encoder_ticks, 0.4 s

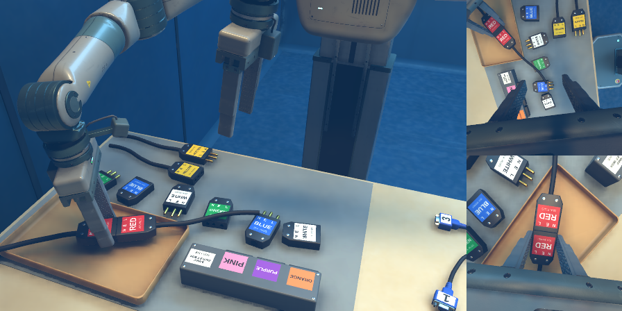R joints 80 20 -85 38 -89 86 73, 790 -258 36, -9 12 -99, 84 55 -1, 50. L joints 99 9 -91 84 -81 84 165, 625 -74 228, 1 -13 -99, -100 -2 -1, 76. Torso joints 747. Base. Camera 1201 186 588, -74 -34 -57, -42 91 0
2955,2277,1084,2476,1031,3026,2884,50,3171,2155,1015,3001,1132,3003,3931,76,747,0,0,2048

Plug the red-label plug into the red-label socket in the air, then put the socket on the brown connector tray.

2943,2270,1083,2460,1027,3011,2874,40,3170,2155,1015,3000,1132,3003,3930,76,747,0,0,2048
